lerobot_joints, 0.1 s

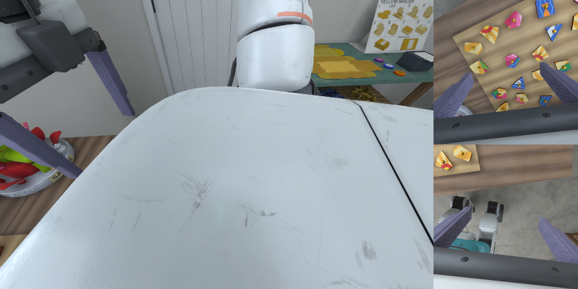R joints -13 138 42 123 -40 80 -127, 310 -208 283, 0 0 -100, 0 -100 0, 128. L joints 104 22 -85 88 -77 100 -113, 468 75 221, 0 0 -100, 0 100 0, 128. Torso joints 325. Base. Head -78 52. Camera 87 -73 487, 13 -60 -79, -98 -21 0
{"right_j1.pos": -13.2, "right_j2.pos": 138.2, "right_j3.pos": 42.1, "right_j4.pos": 123.4, "right_j5.pos": -40.0, "right_j6.pos": 79.8, "right_j7.pos": -127.2, "right_grip.pos": 100, "left_j1.pos": 103.8, "left_j2.pos": 22.1, "left_j3.pos": -85.1, "left_j4.pos": 87.6, "left_j5.pos": -77.4, "left_j6.pos": 100.4, "left_j7.pos": -112.7, "left_grip.pos": 100, "t1.pos": 325.0, "forward.pos": 0.0, "left.pos": 0.0, "turn_left.pos": 0.0, "pan.pos": -78.0, "tilt.pos": 51.9}

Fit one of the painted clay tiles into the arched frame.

{"right_j1.pos": -13.0, "right_j2.pos": 138.1, "right_j3.pos": 42.2, "right_j4.pos": 123.5, "right_j5.pos": -40.1, "right_j6.pos": 79.8, "right_j7.pos": -127.1, "right_grip.pos": 100, "left_j1.pos": 103.9, "left_j2.pos": 22.1, "left_j3.pos": -85.1, "left_j4.pos": 87.8, "left_j5.pos": -77.4, "left_j6.pos": 100.5, "left_j7.pos": -112.6, "left_grip.pos": 100, "t1.pos": 325.0, "forward.pos": 10.5, "left.pos": 0.6, "turn_left.pos": 1.8, "pan.pos": -77.9, "tilt.pos": 51.9}
